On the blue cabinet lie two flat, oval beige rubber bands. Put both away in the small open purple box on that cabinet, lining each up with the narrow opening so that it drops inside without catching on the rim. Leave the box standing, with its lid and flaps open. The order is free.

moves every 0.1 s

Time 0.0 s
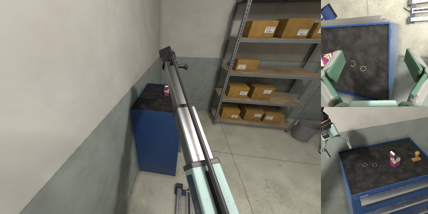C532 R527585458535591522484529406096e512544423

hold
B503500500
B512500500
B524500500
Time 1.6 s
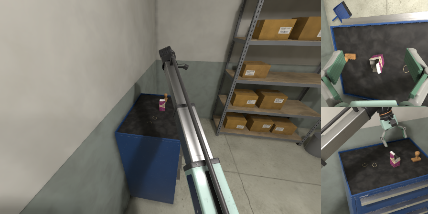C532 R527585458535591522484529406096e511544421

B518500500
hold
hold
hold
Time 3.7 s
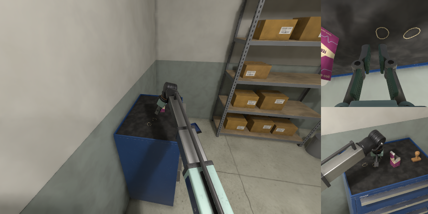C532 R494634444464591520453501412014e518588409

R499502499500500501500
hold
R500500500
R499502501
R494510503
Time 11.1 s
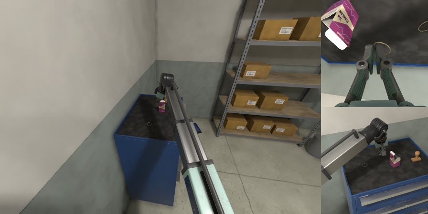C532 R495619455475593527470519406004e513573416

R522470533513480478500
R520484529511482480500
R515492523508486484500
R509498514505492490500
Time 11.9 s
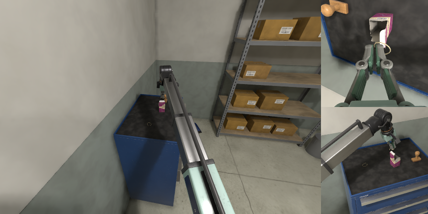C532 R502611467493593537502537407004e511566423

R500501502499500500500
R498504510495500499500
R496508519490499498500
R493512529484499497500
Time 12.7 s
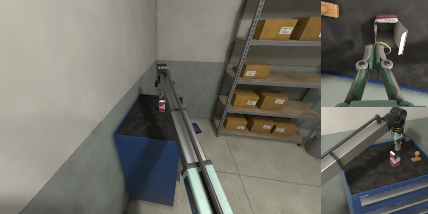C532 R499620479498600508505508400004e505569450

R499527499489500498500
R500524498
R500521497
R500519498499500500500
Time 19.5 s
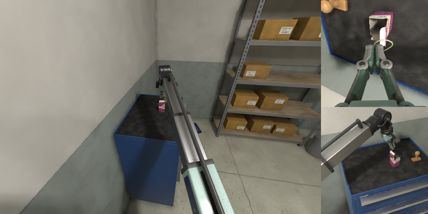C532 R501611467493593537504537407003e510566423

hold
R498504509495500499500
R496508520489500498500
R494514531483500497500
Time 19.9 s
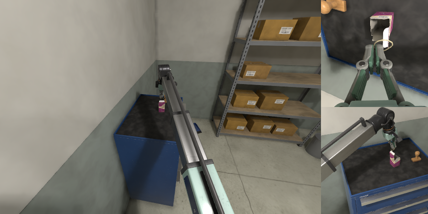C532 R500612471494595530505530405003e509566428

R493517533480501496500
R494523525480501496500
R496528515482500496500
R498529505486500497500
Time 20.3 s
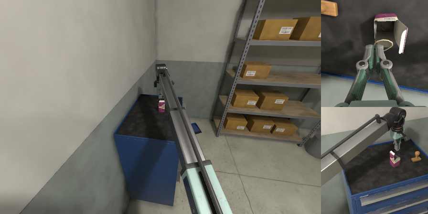C532 R498619479498600509505509401003e504569450

R500528499490500498500
R500524497494500499500
R500521497
R500519498
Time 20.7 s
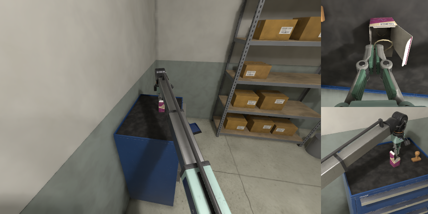C532 R498629478500600500505500400003e503577455

R500516498
R500510499
R500505499500500500510
R500501500500500500508
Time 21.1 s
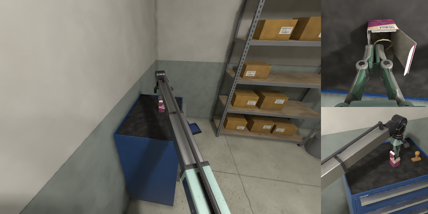C532 R498632478500600500505500400004e503581454

hold
hold
hold
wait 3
R500492501
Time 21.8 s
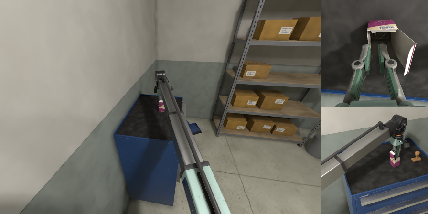C532 R498632478500600500505500400014e503581454

R500482502
R500470503
R500462503502500501505
R501454502505500501500
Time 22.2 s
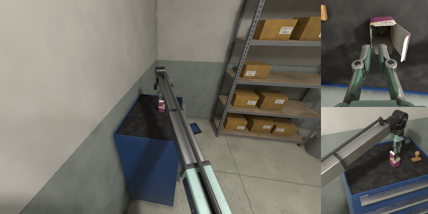C532 R498624479500600500505500400014e503573455

R502450498508500502537
R505453486511500502500
R508461474512500503540
R509473469511500502521
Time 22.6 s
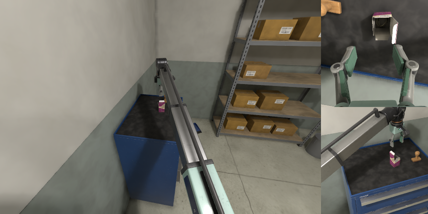C532 R499608475498599512505512401066e506559445

R508482473509500502500
R504491484
R502496493
hold
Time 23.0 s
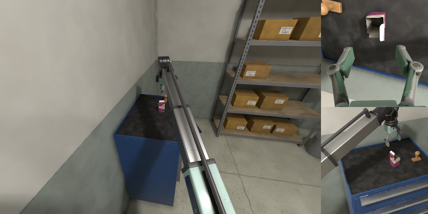C532 R501603468496598520505520402070e508556434

R500500500
hold
hold
hold
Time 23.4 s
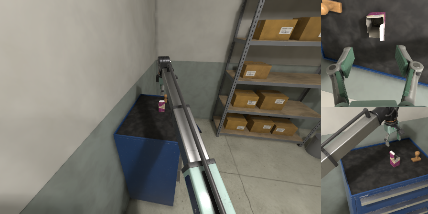C532 R501603468496598520505520402070e508556434

hold
hold
hold
hold
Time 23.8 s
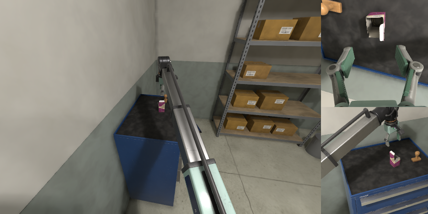C532 R501603468496598520505520402070e508556434

done
